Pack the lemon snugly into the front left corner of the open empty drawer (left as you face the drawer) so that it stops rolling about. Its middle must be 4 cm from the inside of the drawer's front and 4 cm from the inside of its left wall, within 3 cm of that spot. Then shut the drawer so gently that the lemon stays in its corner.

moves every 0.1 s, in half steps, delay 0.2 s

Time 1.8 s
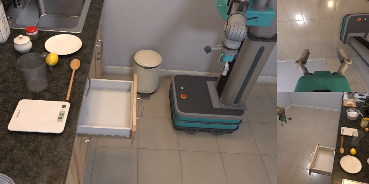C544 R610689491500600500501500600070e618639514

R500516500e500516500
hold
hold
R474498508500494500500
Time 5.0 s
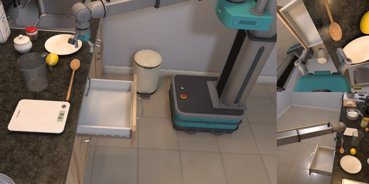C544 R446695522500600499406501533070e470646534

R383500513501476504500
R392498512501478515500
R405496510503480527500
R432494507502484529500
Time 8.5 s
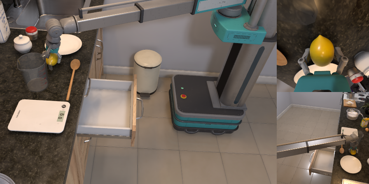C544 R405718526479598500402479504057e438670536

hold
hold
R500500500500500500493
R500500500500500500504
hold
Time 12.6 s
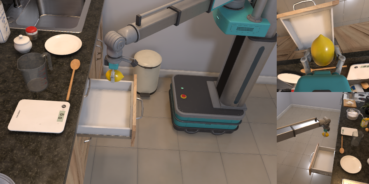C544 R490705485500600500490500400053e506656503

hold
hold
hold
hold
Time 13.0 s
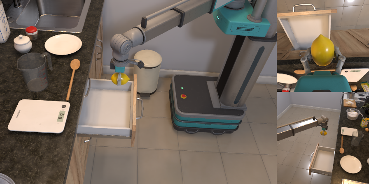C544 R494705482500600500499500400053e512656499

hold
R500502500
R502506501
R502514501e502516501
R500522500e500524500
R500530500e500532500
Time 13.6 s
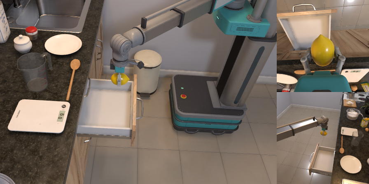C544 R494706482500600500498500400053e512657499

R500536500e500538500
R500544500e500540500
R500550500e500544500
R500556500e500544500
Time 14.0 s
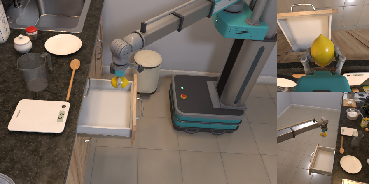C544 R494712482500600500498500400053e512663499

R500556500e500544500
R500556500e500544500
R500554500e500544500
R500556500e502544501
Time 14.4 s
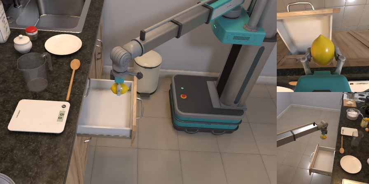C544 R494722482500600500498500400053e512673499

R500556500e502544501
R502556501e502544501
R501556503e502544501
R500556500e500544500
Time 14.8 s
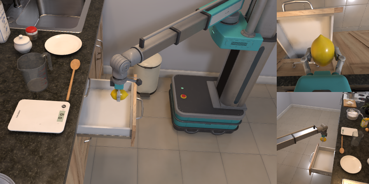C544 R494732482500600500498500400053e512683499

R500556500e500544500
R500556500e500544500
R500556500e500544500
R500556500e500544500
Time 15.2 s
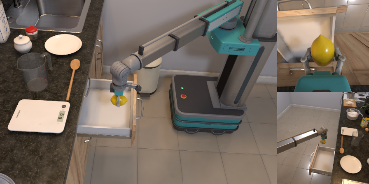C544 R494742482500600500498500400053e512693499

R500558500e500544500
R500556500e500544500
R500556500e500544500
R500556500e500544500
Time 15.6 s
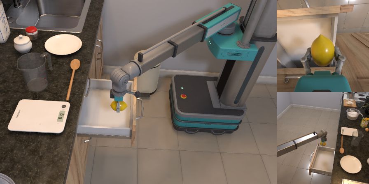C544 R494752482500600500498500400053e512703499

R500554500e502544501
R500556500e502544501
R502556501e502544501
R502556501e502544501
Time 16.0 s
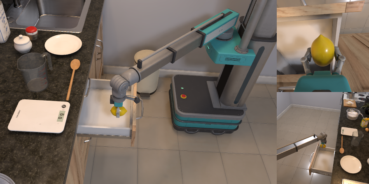C544 R494762482500600500498500400053e512713499

R500554500e500544500
R500554500e500544500
R499554502e500544500
R499554502e500544500
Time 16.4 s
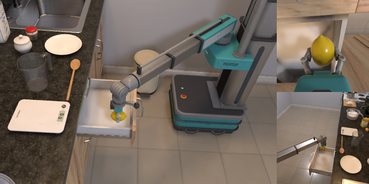C544 R494772482500600500498500400053e512723499

R500552500e500544500
R500546500e500544500
R500536500e500538500
R500524500e500524500
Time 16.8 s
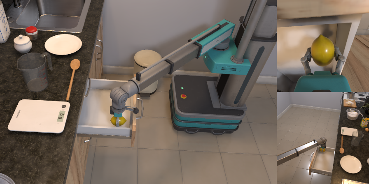C544 R494782482500600500498500400053e512733499

R500512500e500514500
hold
hold
hold
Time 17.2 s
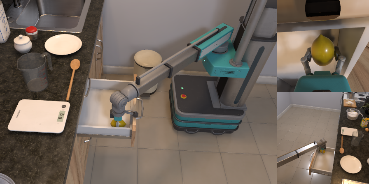C544 R494788482500600500498500400053e512739499

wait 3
R502502501
hold
R500504500
R500506500
R500508500
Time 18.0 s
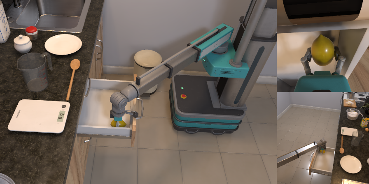C544 R494789482500600500498500400053e512740499

R500508500
R500508500
R500508500
R500508500
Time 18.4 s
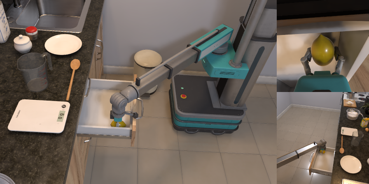C544 R494790482500600500498500400053e512741499

R500498500e500498500
hold
hold
hold
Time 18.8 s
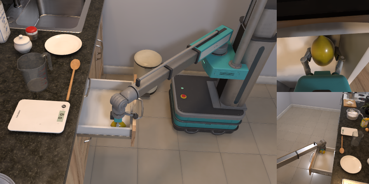C544 R494791482500600500498500400053e512743499

hold
R507498498
R515498499
R520500499
R518500498500500500511
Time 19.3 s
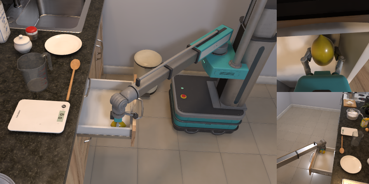C544 R495791482500600500498500400053e513742499

R511500498
hold
hold
hold
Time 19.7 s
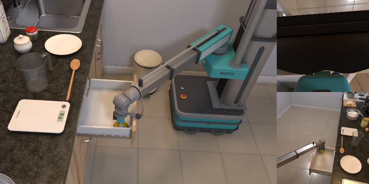C544 R498791482500600500498500400060e516742499

hold
hold
hold
R485498499500500513500
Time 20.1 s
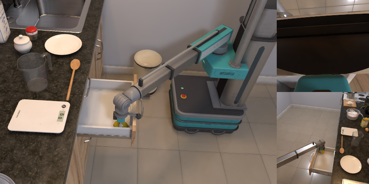C544 R498791482500600500498500400063e516742499

R468496499501500528500
R458492500501500539500
R453484500502500547500
R454474503500502553500
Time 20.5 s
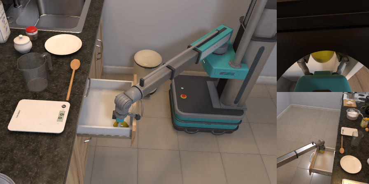C544 R494790482487599500499500400063e517742499

R461466503500504553500
R468458506498508552500
R474450508496510554500
R487444508492512552500
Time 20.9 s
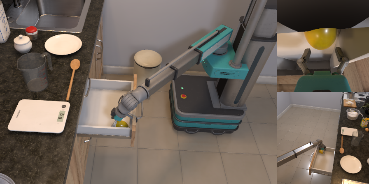C544 R485785482451587501497499400064e525742500

R501442504486514550492
R520440503481518546500
R538442501474520542481
R552450502466522535500
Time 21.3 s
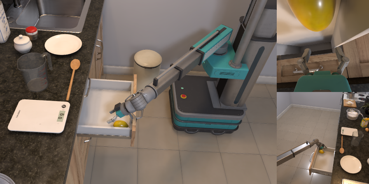C544 R483773483423564501489488401063e535742501

R563460502461524526476
R572472500457524519500
R577480500455522513479
R577486500454522509500
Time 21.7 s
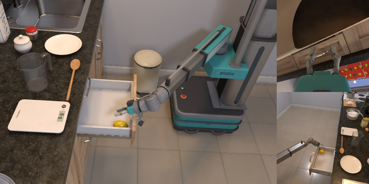C544 R495764483411545501479460411033e552742502

R578492501453522506482
R577500500453522502500
R575508499453522496493
R568522499456522486500
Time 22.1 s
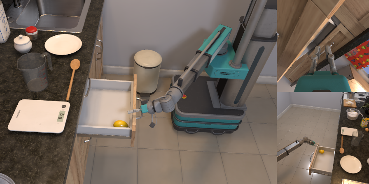C544 R510762483408540501470434431013e569742503

R561532501458522481494
R545538499460522475500
R528542499461522471500
R508546501467524467500
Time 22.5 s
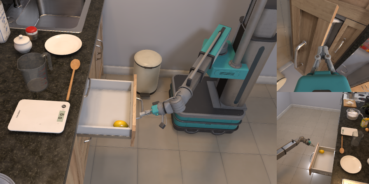C544 R526767483413550502452418467000e581742504

R497546501472522466500
R492538499479518471500
R492526499487512478500
R494514500494506487500
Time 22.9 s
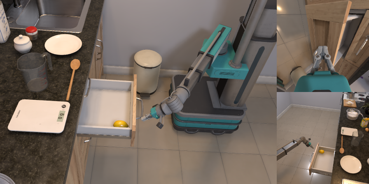C544 R528776483428569501431428496000e577742504

hold
hold
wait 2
R489500500
R477500500
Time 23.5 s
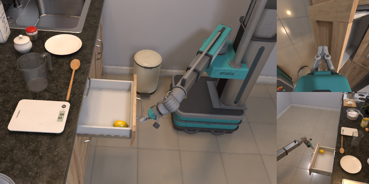C544 R527778483433574501426433502000e573742504

R475500499
R478500501
R482498502
R482498502
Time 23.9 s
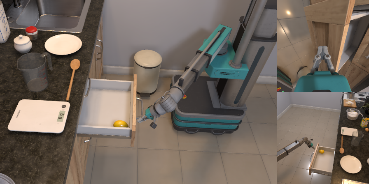C544 R523779483433575501425433501000e570742503

R478500501
R468500501
R459500502
R451500501
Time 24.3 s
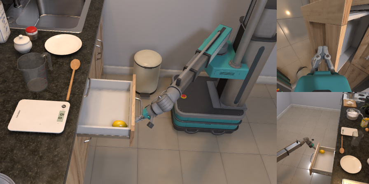C544 R519779483434575501425434501000e566742503

R440500502
R434500502
R431500503
R431498503
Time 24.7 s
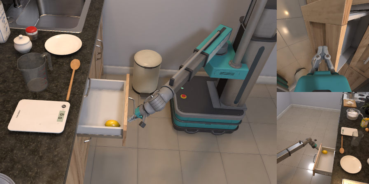C544 R508779483434575501425434501000e557742503

R431498503
R432498501
R432500501
R432500501
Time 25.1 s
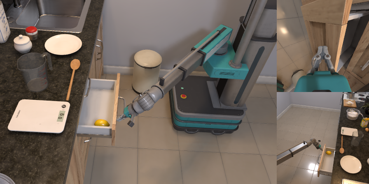C544 R493779484433575501425433501000e544742502

R431500503
R434500502
R433500503
R433500503
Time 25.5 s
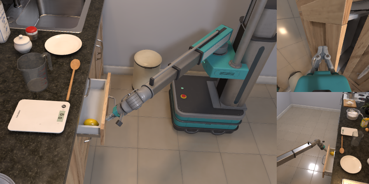C544 R481779484434575501425434501000e530742502

R434498502
R434498502
R440498502
R449500501
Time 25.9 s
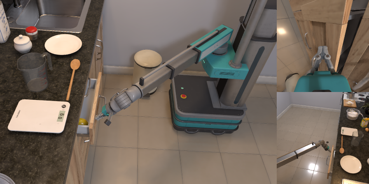C544 R465779484433575501425433501000e517742501

R459500502
R468500501
R474500501
R480498501
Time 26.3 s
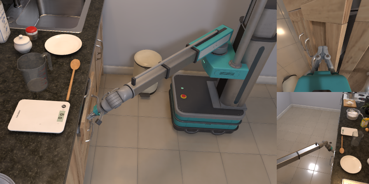C544 R455779484434575501425434501000e506742501

R483498500
R485498501
R485500501
R487500500
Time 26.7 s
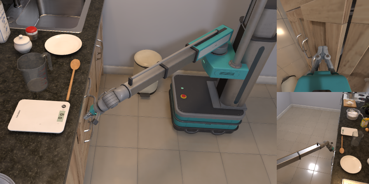C544 R451779484433575501425433501000e502742500

hold
hold
hold
hold
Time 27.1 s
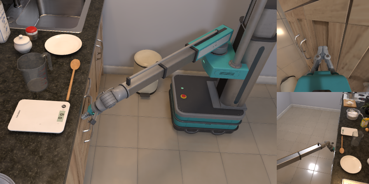C544 R448779484433575501425433501000e500742500

R519500500
R542500500500500500540
R560498498500500500540
R568498499500500500540
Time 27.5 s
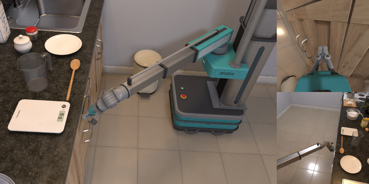C544 R451779484433575501425433501000e501742500

R573500499500500500540
R570500500500500500540
R556500499500500500540
R541500498500500500540
